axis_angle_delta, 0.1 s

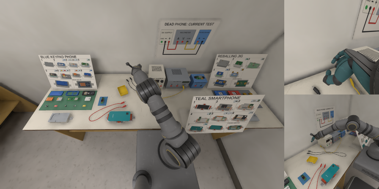R 702 219 148, 49 47 -73, 72 -69 3, 15, tips 14 20 90, 14 58 92, 5 37 63. Base. Camera 12 159 736, 57 0 -82, 0 -100 0

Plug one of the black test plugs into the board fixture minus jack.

position: -0.3 2.1 -0.3; rotation: 0.57 0.39 0.72 2.1; gripper: 1.5; thumb: 0.0 0.0 0.0; index: 0.0 0.0 0.0; middle: 0.0 0.0 0.0
base: 0.0 0.0 0.0
